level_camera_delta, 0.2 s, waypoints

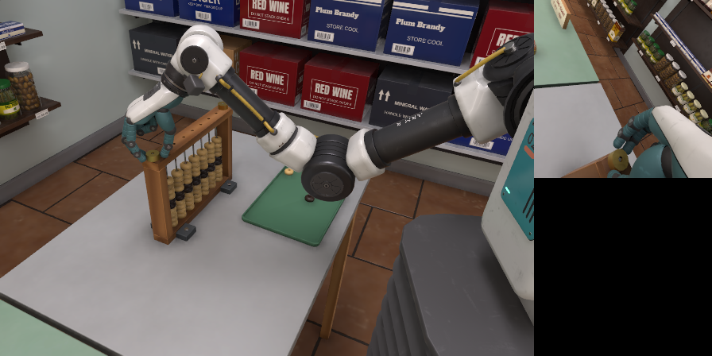R -203 420 685, 1 100 1, -98 1 -20, 26, tips 14 27 124, 24 67 125, 7 68 126, -10 41 59, -22 41 54. Base. Camera 650, 3 57 82, 100 -4 0

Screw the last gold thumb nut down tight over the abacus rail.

R500500501498440500494t501504500i500495500m500494500r500499507l501498506 B500500500
